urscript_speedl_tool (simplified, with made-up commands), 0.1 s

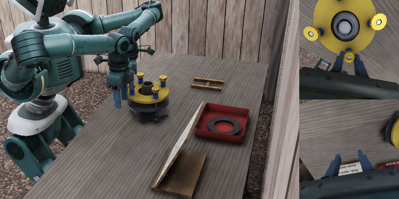R -115 686 1153, 0 100 0, 33 0 94, 46. L -92 743 1368, 0 100 0, 6 0 -100, 27. Base. Camera 898, -1 51 86, 100 3 0

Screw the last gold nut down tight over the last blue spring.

right: speedl(in_tool([0.000, 0.000, 0.000, 0.00, 0.00, 0.00]), a=5)
right: rq_move(148)
left: speedl(in_tool([0.000, 0.000, 0.000, 0.00, 0.00, 0.55]), a=5)
left: rq_move(252)
set_base([0.000, 0.000, 0.00])
